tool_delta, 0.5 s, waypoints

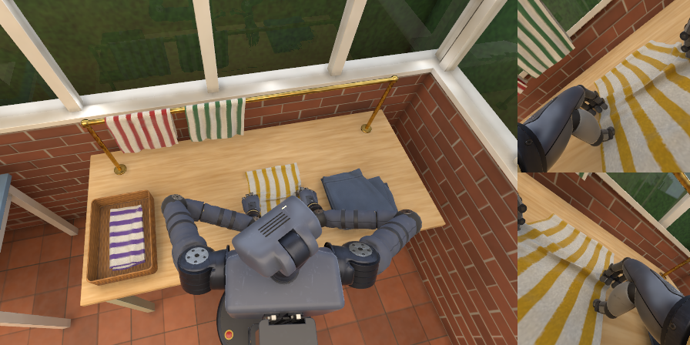R 232 1251 564, -10 96 25, -12 -26 96, 38, tips 15 21 124, 21 74 126, 4 74 125, -13 74 122, -27 76 109. L 24 1252 535, 3 96 27, 14 26 -96, 38, tips 15 -20 124, 21 -73 125, 4 -74 125, -12 -74 122, -27 -77 109. Base. Camera 1273, 3 87 50, 100 -3 0

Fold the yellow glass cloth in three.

R499469495506500500506t499494500i500500500m500500500r500500500l500500500 L501528495495500500503t499504501i500500500m500500500r500500500l500500499 B500500500
